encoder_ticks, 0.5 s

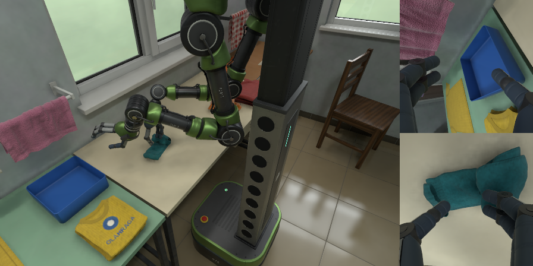R joints -46 13 84 33 -72 126, 398 194 219, 0 4 -100, 12 -99 -4, 44, tips 0 -31 146, 12 30 147, -12 30 147. L joints 38 -21 136 10 -92 1, 415 435 376, 78 45 -44, -29 -37 -88, 70, tips 0 44 146, 12 -44 147, -12 -43 147. Torso joints 658. Base. Camera -327 809 979, 46 -63 -62, -82 -57 -3
1527,2201,3009,2428,1233,3476,44,0,-31,146,12,30,147,-12,30,147,2479,1813,3601,2159,996,2055,70,0,44,146,12,-44,147,-12,-43,147,658,0,0,2048

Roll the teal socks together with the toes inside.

1577,2156,3071,2487,1212,3427,44,0,-31,146,12,30,147,-12,30,147,2479,1813,3601,2159,996,2055,70,0,44,145,12,-44,147,-12,-44,147,658,0,0,2048
